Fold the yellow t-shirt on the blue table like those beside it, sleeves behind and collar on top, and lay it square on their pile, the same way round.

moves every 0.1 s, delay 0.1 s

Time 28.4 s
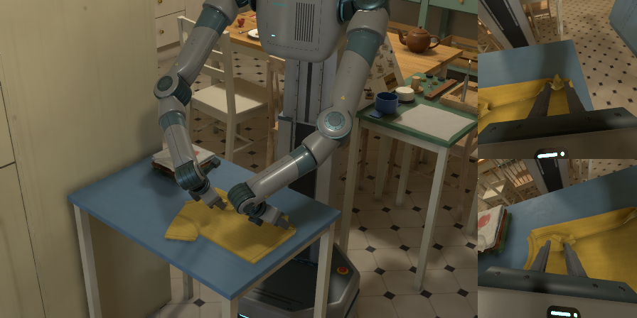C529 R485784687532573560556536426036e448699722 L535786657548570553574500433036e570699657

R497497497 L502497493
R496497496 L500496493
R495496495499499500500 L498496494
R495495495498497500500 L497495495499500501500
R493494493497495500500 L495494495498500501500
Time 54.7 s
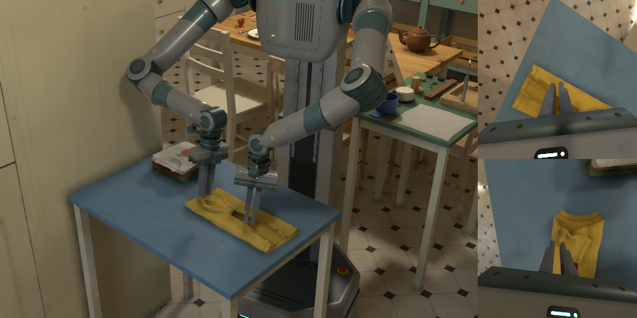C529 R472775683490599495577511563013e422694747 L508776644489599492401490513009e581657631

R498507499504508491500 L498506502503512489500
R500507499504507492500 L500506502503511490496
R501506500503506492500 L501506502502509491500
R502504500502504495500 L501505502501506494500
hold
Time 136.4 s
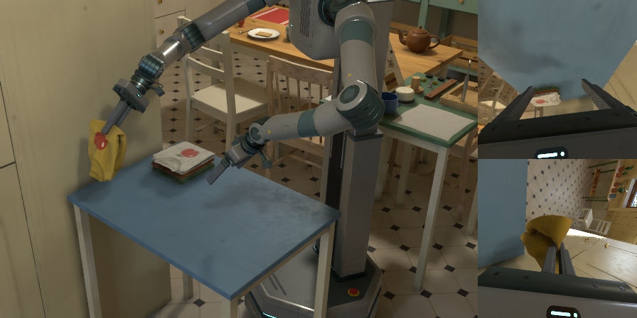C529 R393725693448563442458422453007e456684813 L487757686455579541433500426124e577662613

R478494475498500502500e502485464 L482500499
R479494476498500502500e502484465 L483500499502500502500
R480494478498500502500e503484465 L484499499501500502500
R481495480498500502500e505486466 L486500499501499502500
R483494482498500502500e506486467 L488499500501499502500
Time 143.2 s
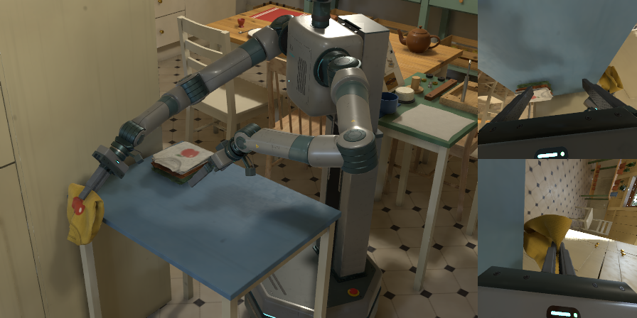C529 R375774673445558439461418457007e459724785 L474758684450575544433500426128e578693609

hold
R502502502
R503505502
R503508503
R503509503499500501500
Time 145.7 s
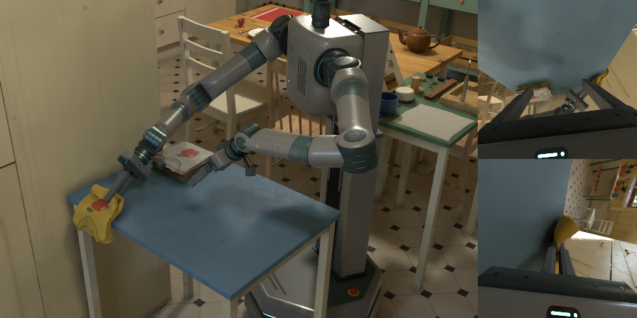C529 R391787691445557439462418458007e461743810 L474758684450574545433500426128e578693609

hold
R502499504
hold
hold
hold
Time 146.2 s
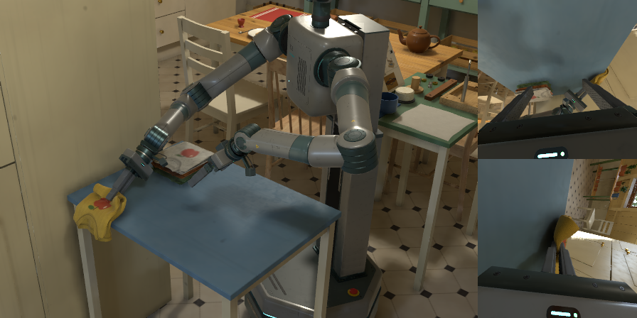C529 R392787692445557439462418458007e461744812 L474758684450574545433500426128e578693609

hold
hold
hold
R500498500
hold
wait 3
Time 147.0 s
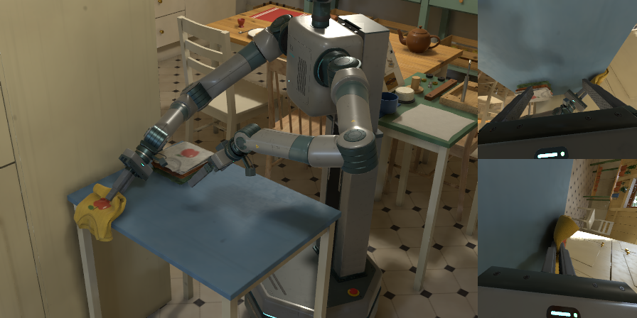C529 R392787692445557439462418458007e461744812 L474758684450574545433500426128e578693609

R501499502
hold
hold
hold
hold
hold
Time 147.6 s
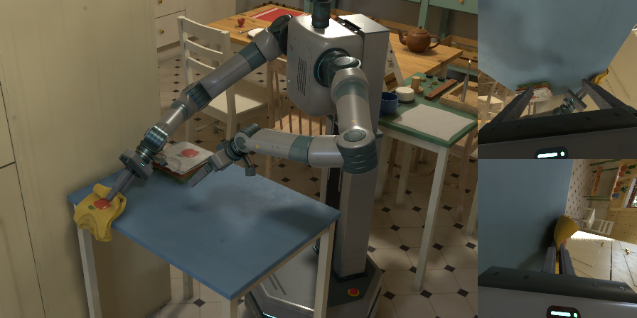C529 R392787692445557439462418458007e461744812 L474758684450574545433500426128e578693609

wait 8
R502499503
R504498505
R506498508501500500500
R508498509
R509498511501500499500
R510498512
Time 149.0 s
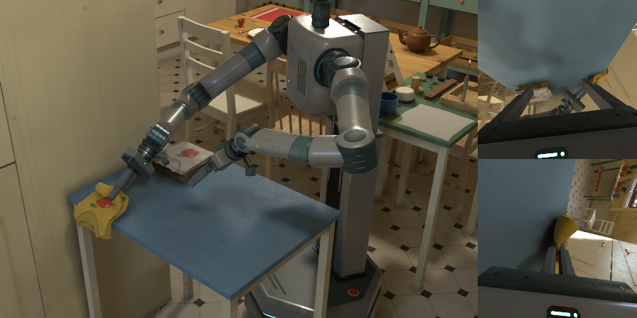C529 R394787694445558440462418457007e461744814 L474758684450574545433500426128e578693609

R511498513
R512497513501500499500
R513497514
R513496515501500499500
R514496516501500499500e499501515
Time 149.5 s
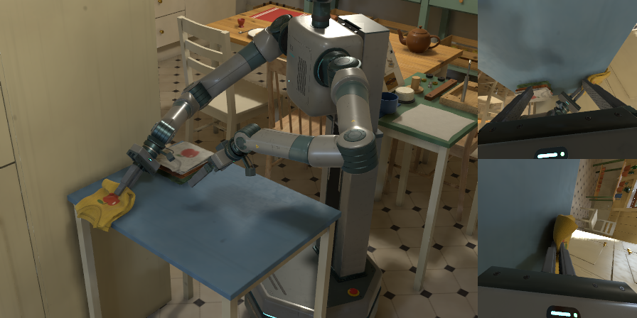C529 R399786699446559440460419456007e461746820 L474758684450574545433500426128e578693609

R514495516e498499515
R513494516
R514494515501500499500
R514494516
R514493515
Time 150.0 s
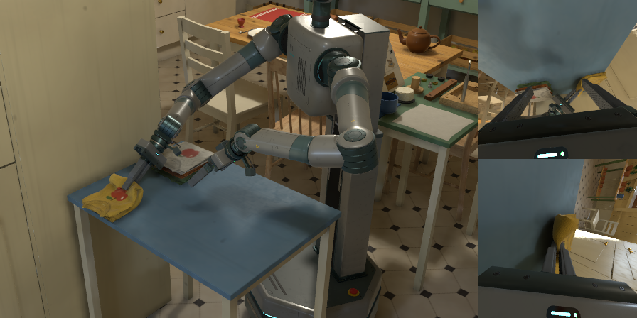C529 R405784706446561441459421455007e461747827 L474758684450574545433500426128e578693609

R513493515
R512493514
R511494513
R510494512
R509494511
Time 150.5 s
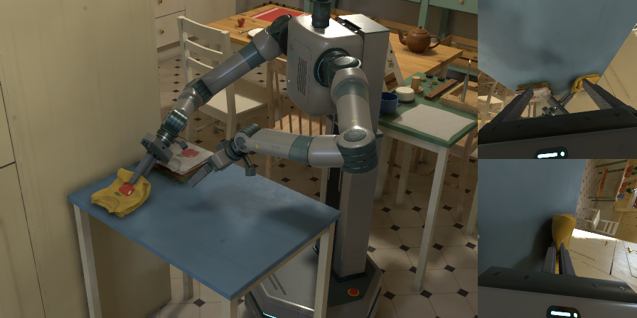C529 R410782711447561442459421455007e462748833 L474758684450574545433500426128e578693609

R509494509
R507495508e499498507
R506496507e498497506
R504498506
hold
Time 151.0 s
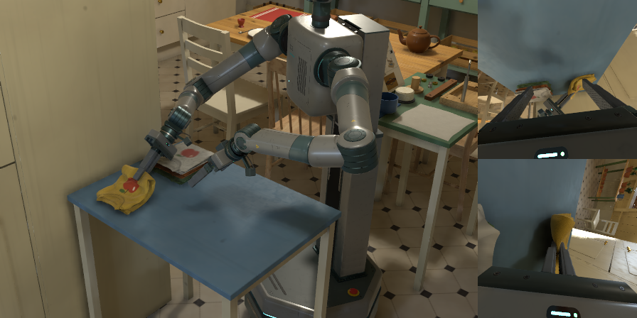C529 R413780715447561442459421455007e462748837 L474758684450574545433500426128e578693609

hold
hold
R502498503
R504496505
R506495507
R507495509499500501500
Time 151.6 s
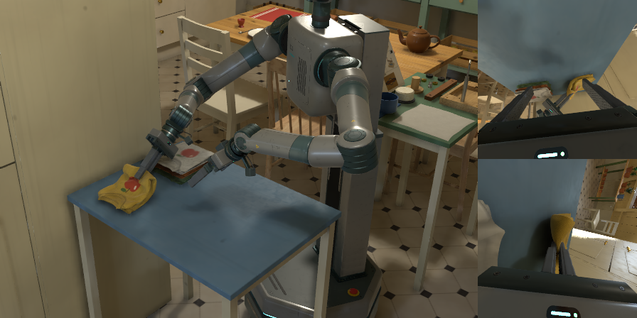C529 R414780716447561442459421455007e462748839 L474758684450574545433500426128e578693609

R508495510
R509495511499500501500
R510495511499500501500
R511495512
R512494513498500501500
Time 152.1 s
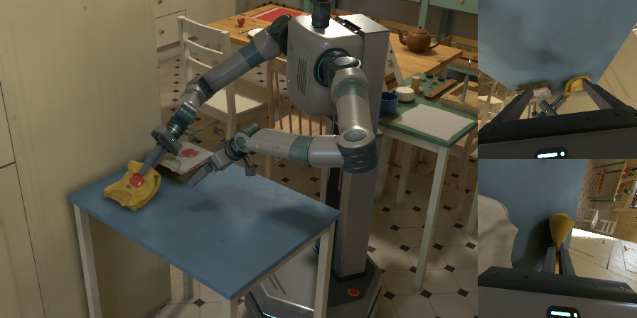C529 R417778720446560441460420455007e464749843 L474758684450574545433500426128e578693609

R512494514
R513494514e504501514
R513494515499500501500e503500515
R514494516499500502500e504500516
R515495517
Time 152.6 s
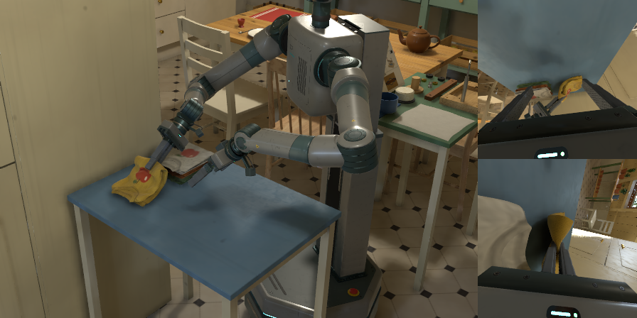C529 R423776725445558440461419457007e466750849 L474758684450574545433500426128e578693609

R515494517498500501500
R516495518498500501500
R516496518498500501500
R516497519498500502500
R516497518498500502500
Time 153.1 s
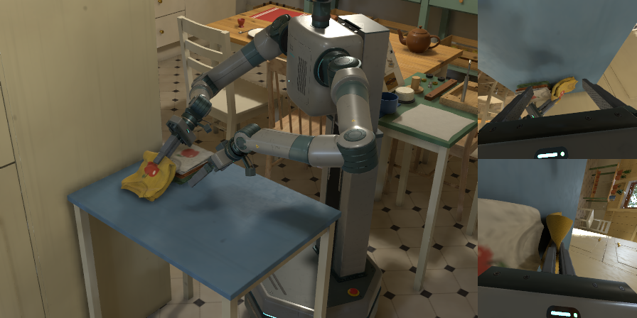C529 R429774732444556439462417459007e469751857 L474758684450574545433500426128e578693609

R516498519498500502500e510503520
R517498519498500502500e510502520
R517499519498500502500e511502521
R517499519497500502500
R516500518
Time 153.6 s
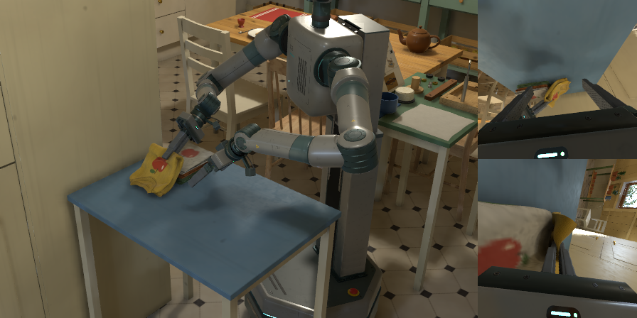C529 R436774740443553437465415461007e474753865 L474758684450574545433500426128e578693609

R516501518498500502500
R516500517498500502500
R515500517497500503500
R514500516497500503500e515502520
R514500516496500503500e515501519
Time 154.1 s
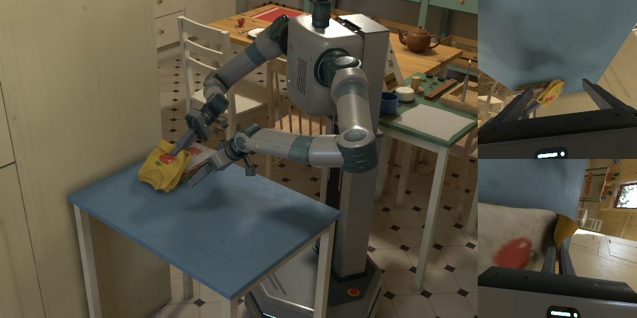C529 R443774747441549435467413464007e481755874 L474758684450574545433500426128e578693609

R513500515497500503500
R513500514497500503500
R512499514497500503500
R512500513497500502500
R511500512497500502500
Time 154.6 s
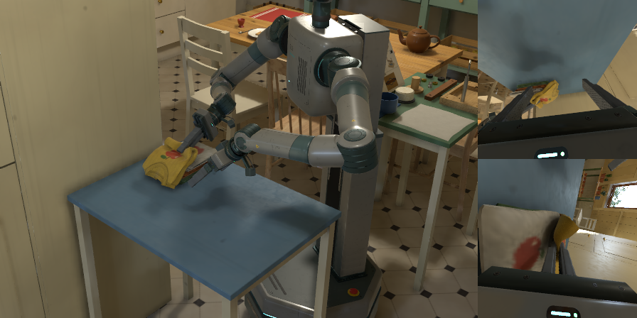C529 R448774753439543433471410468007e488755882 L474758684450574545433500426128e578693609

R510500511497500502500
R509500511498500502500
R508500510498500502500
R508500509498500502500
R507500508
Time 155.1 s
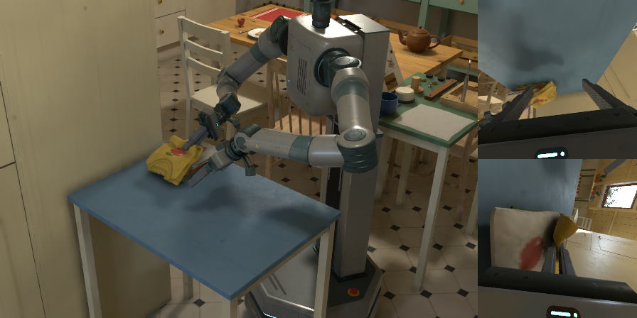C529 R452774757438539432474408471007e494756888 L474758684450574545433500426128e578693609

R506500507499500501500
hold
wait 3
R501500501
hold
hold
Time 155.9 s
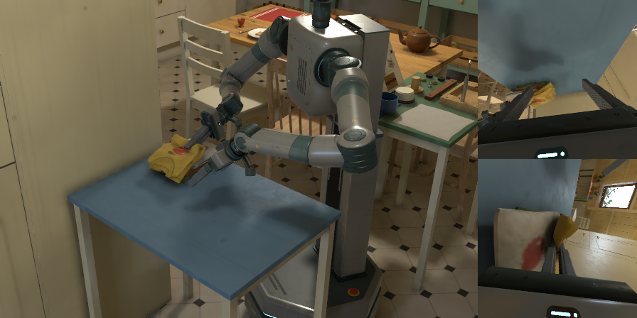C529 R453775759438537431475407472007e497756890 L474758684450574544433500426128e578693609

R501500501e500497500 L500500501e498498500
Re501494500 Le497496500
Re503492501 Le497494501
R501500501e505491500 Le497493501
Re506490500 Le497492501
Re507488500 Le497490501
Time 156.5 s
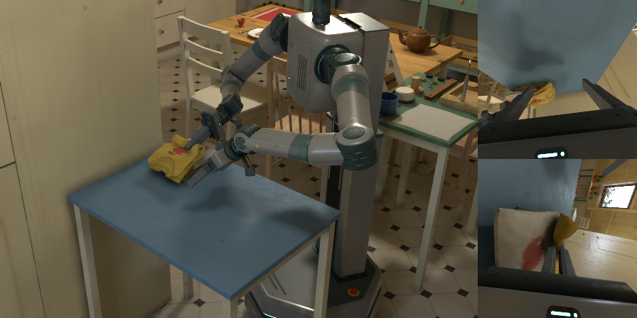C529 R453775759438537431475407472007e498754890 L474758684450574545433500426128e577691609

Re508487500 Le496488501
Re509485500 Le496487501
Re510484499 L501500500500500500500e496486501
Re510483499 Le495486502
Re510482498 Le495485502
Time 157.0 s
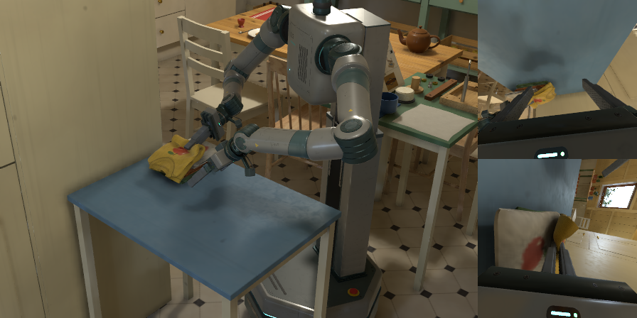C529 R453775759438537431475407472007e502748890 L474758684450574545433500426128e576686609

Re510482498 Le494485502
R501500502e511482497 Le494485502
Re511482497 Le494486503
Re511482496 Le494485503
Re511482495 Le494485503
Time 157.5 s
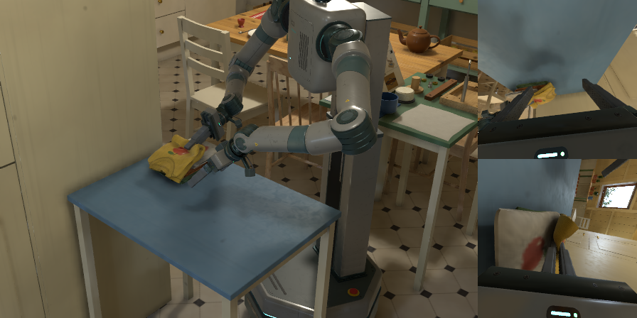C529 R454775759438537431475407472007e507741889 L474758684450574545433500426128e574679610

Re511482495 Le493485503
Re511483494 Le493486503
Re510483494 Le493486503
Re510484493 L501499501e494487504
Re510483493 Le494487504
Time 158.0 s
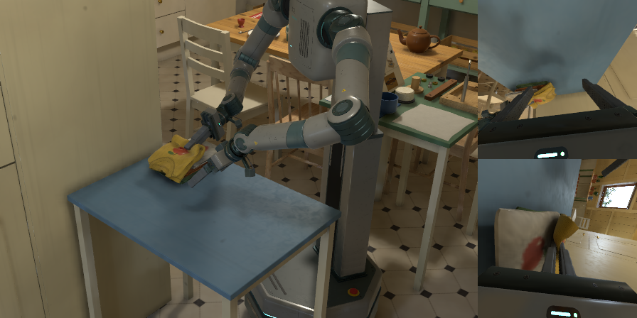C529 R454775759438537431475407472007e512733887 L474758684450574545433500426128e572673612

Re510484493 Le493487504
R501499501e509486493 L501498501e494488504
Re508488494 Le495490503
Re506490495 Le496492503
hold
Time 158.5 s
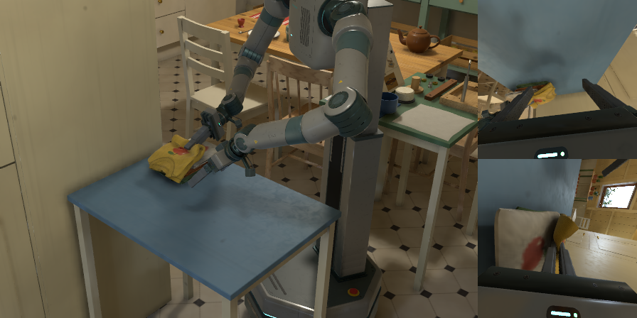C529 R454775759438537431475407472007e517727885 L474758684450574545433500426128e570668613

Re503494497 Le497496502
hold
hold
hold
hold
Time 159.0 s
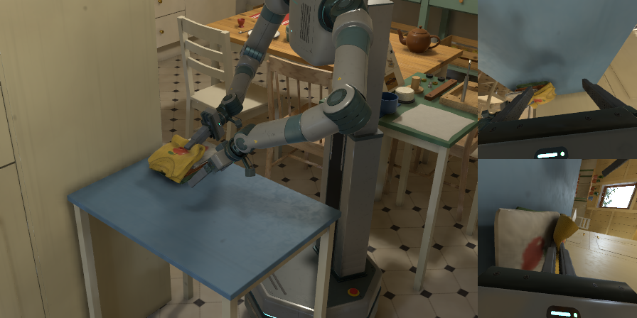C529 R454775759438537431475407472007e519724884 L474758684450574545433500426128e569666614

L503498505502498499492
R501498501e501500499 L506498510505497498485
R501498501501500499500e501500499 L509499514507495497500
R501497501e500500499 L511500516507495496492
R501497501502500498500e498499499 L512501518508494496500
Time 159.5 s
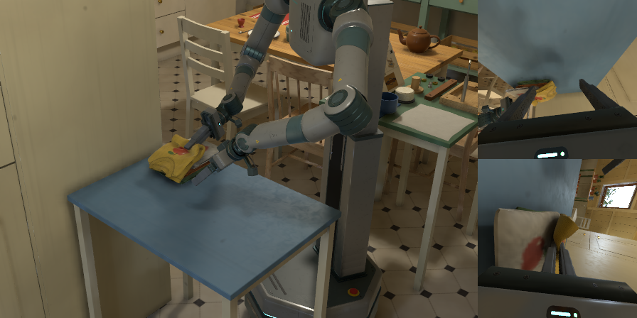C529 R454775759438538432474408472007e519724884 L476758687451573547436506423105e570667614

R500497501502500498500e497499500 L512500518508494496492
R500496501502500498500e495498500 L513500520509493496500
R500496501503500498500e494498500 L513500521509493496493
R500495501503500498500e494498499 L513500522510493495500
R500495501503500498500e493498499 L514501523511493495492
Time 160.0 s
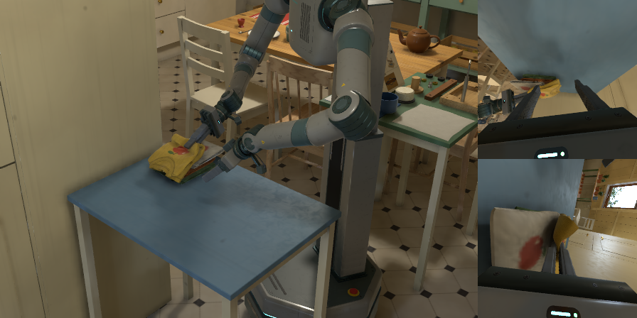C529 R454774759439543433471410468007e518724884 L481759695450570551445520419090e573671615

R500495501503500497500 L515501524511492495500
R501496501503500497500 L516502525511492495492
R501496501503500497500 L516501526511492495500
R501496501503500497500 L517501527512491495492
R501495501503500497500 L517502528512491494500
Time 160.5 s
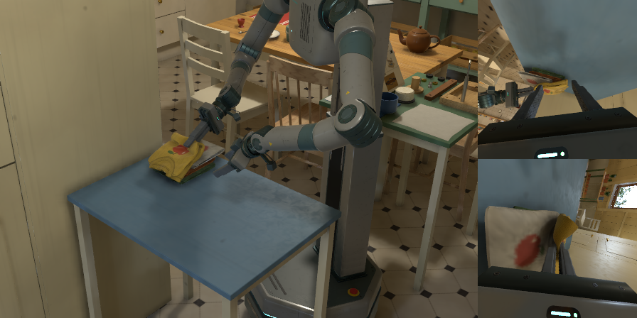C529 R453772759441548435468412464007e514722884 L487760705450566556456537418066e578677617

R501496501503500497500 L518502529513491494493
R501496501503500498500 L518503530513491494500
R501496501503500498500 L518504531513491494492
R500496500502500498500 L518504533512491495500
R501497501502500498500 L518505533512490495492
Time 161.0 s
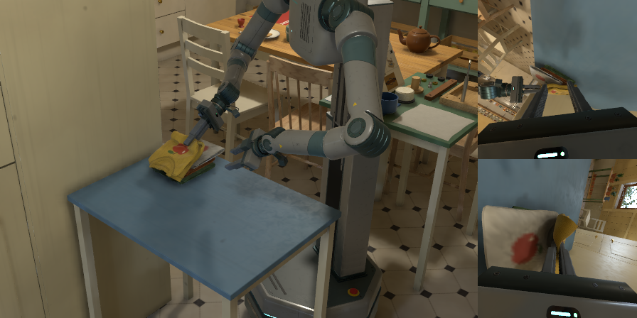C529 R453771759443553437464415461007e509720884 L494761717448559561472556422051e586688621

R501497501502500498500 L518506534513490494500
R501497501502500498500 L518507534513490494493
R500497500 L517507534513491494500
R500498500501500499500 L516508535512491494492
R501498501501500499500 L514508535512491494500
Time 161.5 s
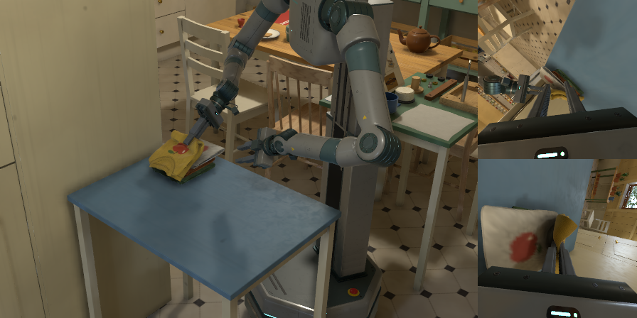C529 R453770759444556439462417458007e506719883 L502764732444552564488572431028e597702631

L512509536512491494492
R501499501 L510509535512491495500
L507510536512491495493
L505510536511491495500
L502511535511491495496
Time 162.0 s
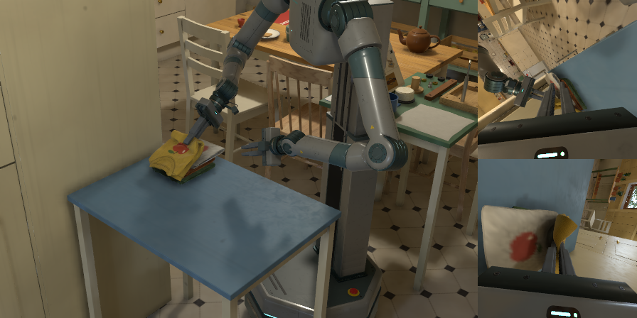C529 R453770760445557439461418458007e505719883 L506769747440546565503583445013e608716646

L498511534511492495500
L495511534510492495500
L491511533510493495500
L489511533509493495500
L486510531509493496500
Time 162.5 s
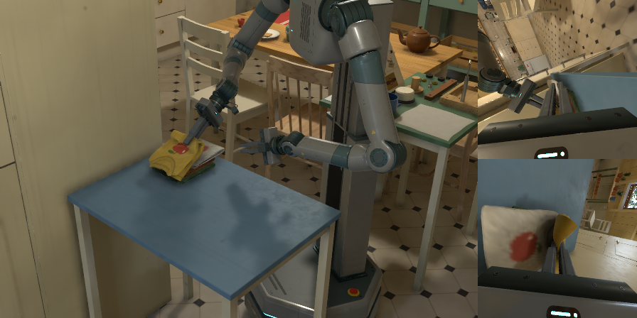C529 R453770760445557439461418458007e505719883 L504774762435540565516590459008e613727665

L485510530508493496500
L483510528508494496500
L483510526507495496500
L481509524506496497500
L481508523504496498500
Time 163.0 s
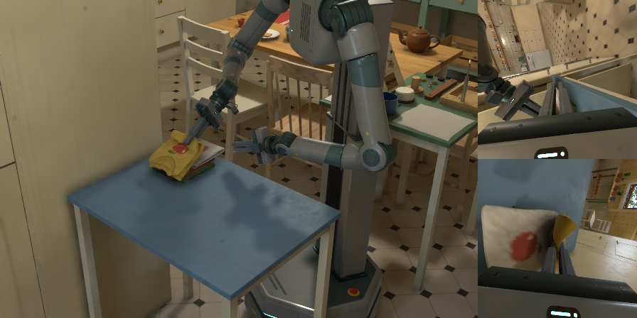C529 R453770760445557439461418458007e505719883 L497778774432537563525593472008e611735682

L480507521
L480507520
L480506518500500500500
L481506517
L482505515
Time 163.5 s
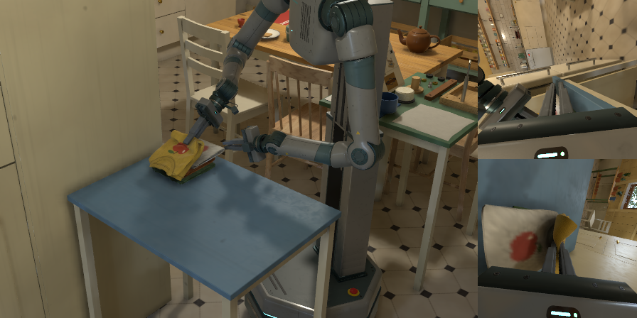C529 R453770760445557439461418458007e505719883 L488782783431536563526593476008e604740693

L482505514
L483504513
L484504512
L484504511
L485504511
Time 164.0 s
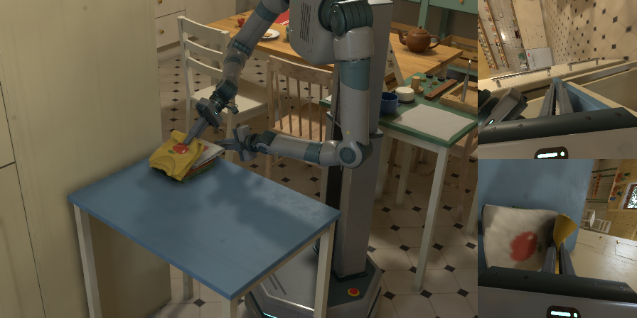C529 R453770760445557439461418458007e505719883 L480784789431536563526593476008e596742699

L486503510
L488502509
hold
L497500503
hold
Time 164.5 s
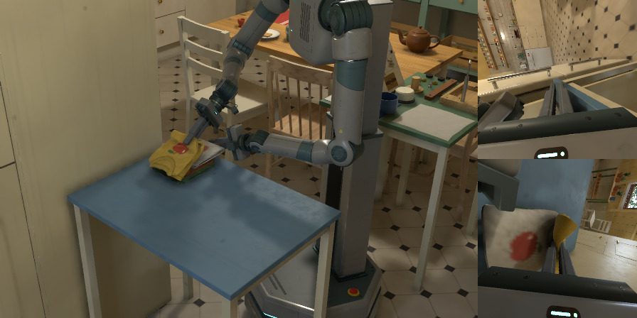C529 R453770760445557439461418458007e505719883 L475786793431536563526593476008e590743704

hold
L501499499
hold
hold
L501499499
R501499498 L501499497
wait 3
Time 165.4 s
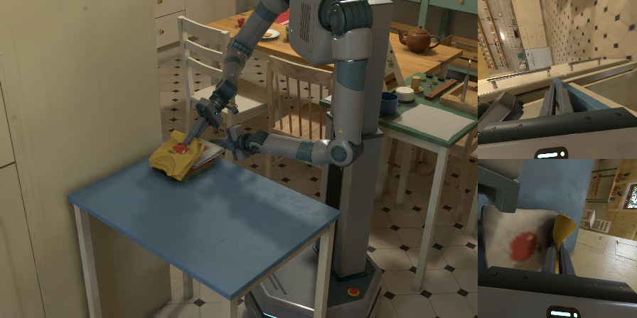C529 R453770759445557439461418458007e505719883 L475786793431536563526593476008e590743703

L501499499
L500499498
L499499496e494499493
L497499495
L497500494
L496499494
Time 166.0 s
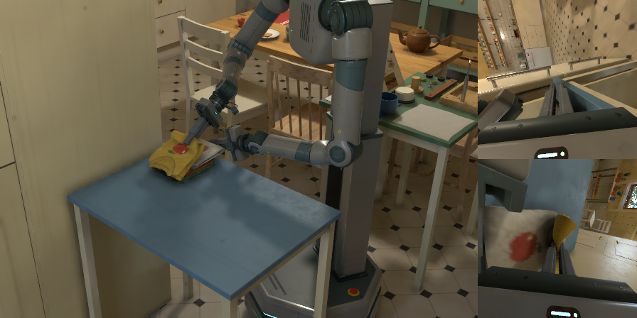C529 R453770759445557439461418458007e505719883 L474786791431536563526593476008e588743702

L495499493
L494498493
L494499492
L494499492
L494499491
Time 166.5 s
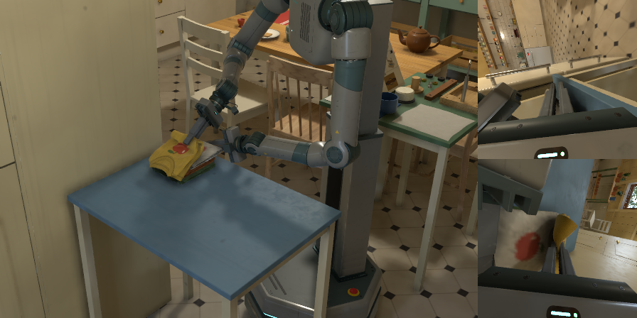C529 R453770759445557439461418458007e505719883 L471786789431536563527593476008e586743699

L494499491
L494499491
L494499491
L494499492
L494499492
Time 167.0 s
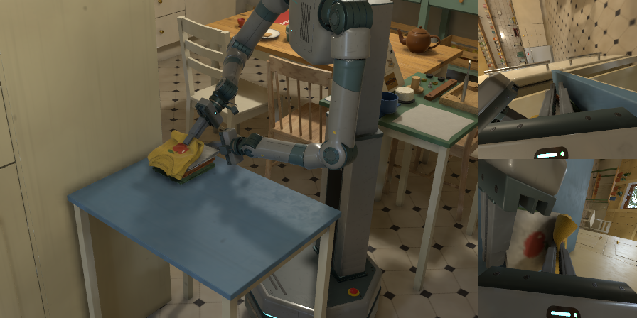C529 R453770759445557439461418458007e505719883 L468786785431536563527593476008e582742695

L495499493
L495499493
L496499494
L496499494
L497499495
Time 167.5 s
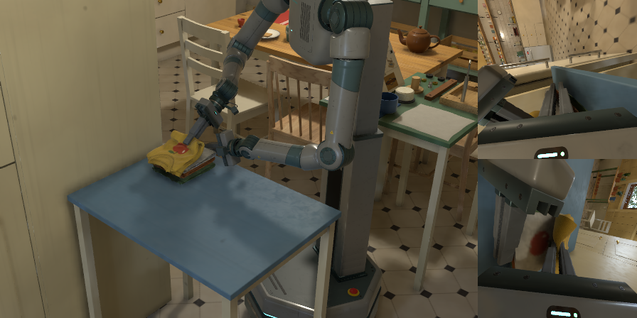C529 R453770759445557439461418458007e505719883 L466786782431536563527593476008e579741692

L498499496
hold
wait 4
R502499500
R503499501500500501500
R504500502499500501500
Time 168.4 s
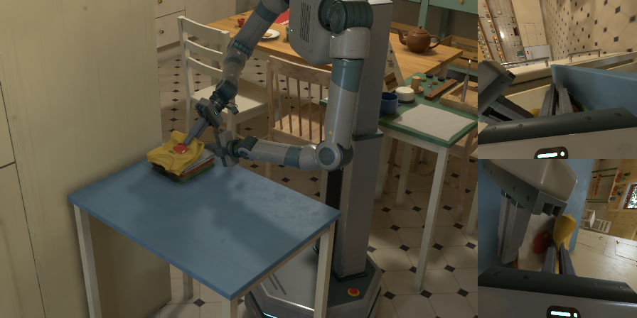C529 R453770759445557439461418458007e505719883 L465786781431536563526593476008e578741691

R504500503
R505500504499500501500
R505500504499500502500
R506501504498500502500
R505501505498500502500
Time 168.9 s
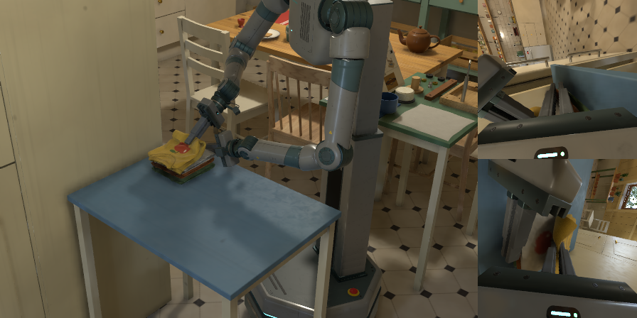C529 R455770761444556438463417459007e508719884 L465786781431536563526593476008e578741691

R506502505498500502500
R505502505498500502500
R506502504498500502500e509501505
R505503504498500502500
R505503503498500502500
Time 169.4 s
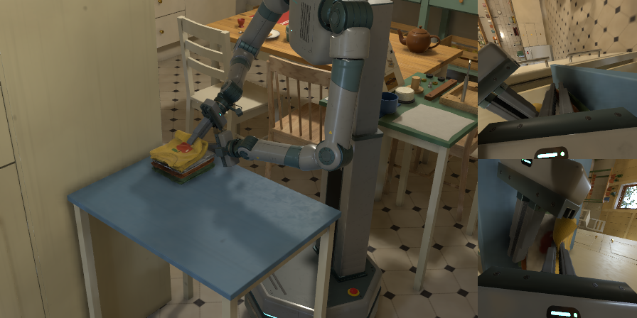C529 R457771763443552437465415461007e513720887 L465786781431536563526593476008e578741691

R505503503498500502500e517505502
R504503503498500502500e519507501
R504503503498500502500e520507500
R503503502
R503502502499501501500
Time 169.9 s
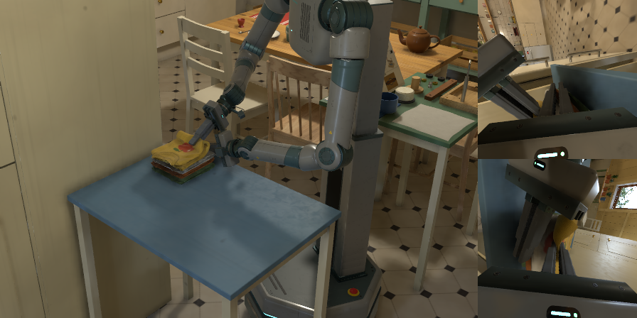C529 R458773764441549435467413464007e519722888 L465786781431536563526593476008e578741691

R502501501499501501500
R502501501499500501500
R501501500499500501500
R501500500
hold
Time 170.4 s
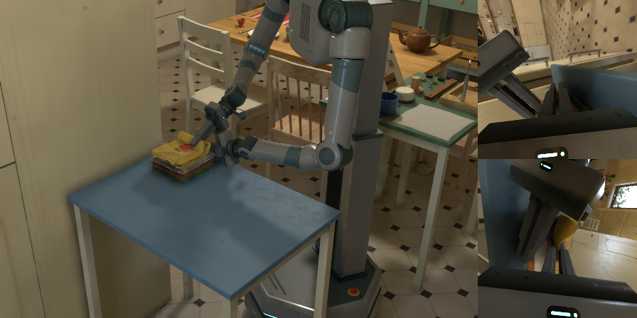C529 R458774765441547435468412465007e523723888 L465786781431536563526593476008e578741691

hold
L506497497
L510496494
L515494492
L516494491
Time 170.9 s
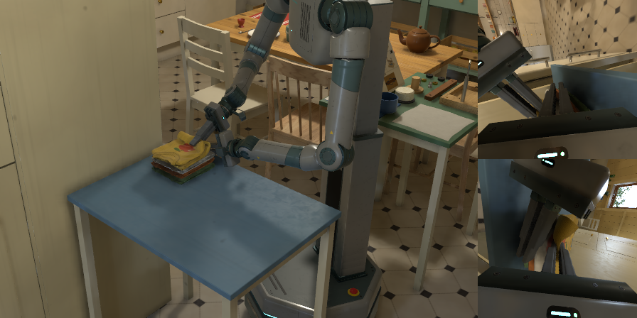C529 R458774765440547435468412466007e523723888 L466785780431536563526593476008e580741690

L516493490
L516493490
L517493489
L518493489
L520492488
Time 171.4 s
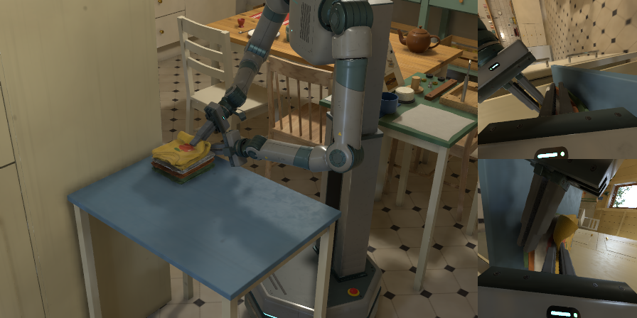C529 R459774765440547435468412466007e523723888 L472783776431536563527593476008e587740686

L521492486
L521491485
L521492484
L521491484
L520491484
